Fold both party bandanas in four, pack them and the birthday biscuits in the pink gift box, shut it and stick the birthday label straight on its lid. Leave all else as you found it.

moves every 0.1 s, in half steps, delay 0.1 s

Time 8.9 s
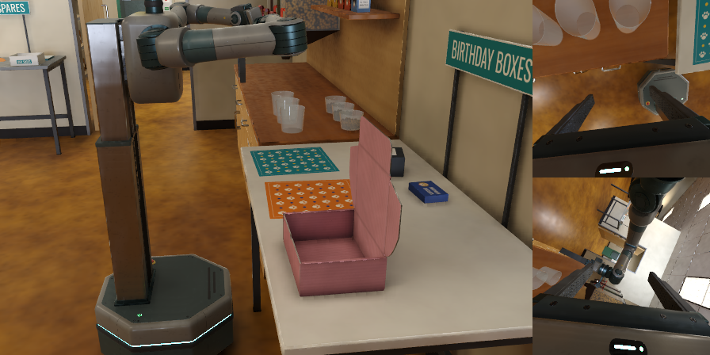C521 R472550780458505591478402496128e510546635 L467615848500600500510500401128e395545893

R642546516466570627500
R642578502466570627500
R634604486464572625500
R622630470464572623500e498516494
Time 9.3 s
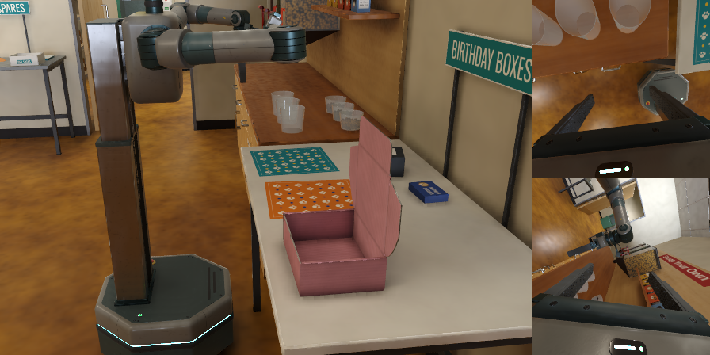C521 R500561783500509600563422508128e509552632 L467615848500600500510500401128e395545893

R603648450464574619500e498510494
R583662433464576613500
R561668415462576605500
R537670399459574597500e498508496
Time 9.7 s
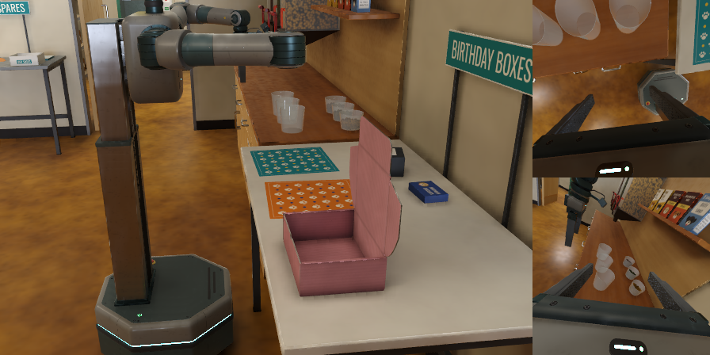C521 R515585775524536590595474485128e509554630 L467615848500600500510500401128e395544893

R514662388459572589500e498502496
R494650380457570581500
R478638376457568573500
R464624373457566565500
